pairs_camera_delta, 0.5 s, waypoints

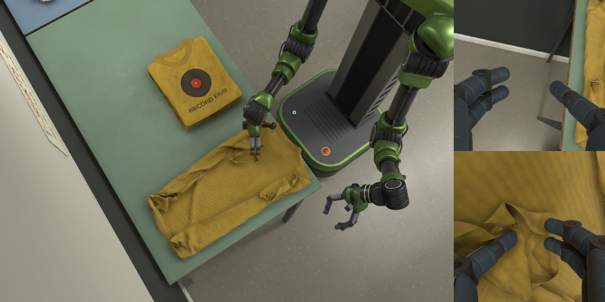R 110 -11 1974, 3 77 64, 3 64 -77, 29, tips 0 -22 145, 12 25 147, -12 23 147. L 361 227 1661, -51 64 57, -65 -72 23, 44, tips 0 31 145, 12 -30 147, -12 -30 147. Base. Camera 2715, -1 -29 -96

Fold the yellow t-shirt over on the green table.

R: position x=-1 y=-1 z=-2 rotation rx=+0.1 ry=+0.0 rz=+0.0 grip=+1 thumb thumb_x=+0 thumb_y=-3 thumb_z=+1 index index_x=+0 index_y=-4 index_z=+0 middle middle_x=+0 middle_y=-3 middle_z=+0 | L: position x=-1 y=-1 z=+0 grip=-1 thumb thumb_x=+0 thumb_y=+0 thumb_z=+0 index index_x=+0 index_y=-1 index_z=+0 middle middle_x=+0 middle_y=+0 middle_z=+0 | base forward=-1 left=+0 turn_left=+0.0
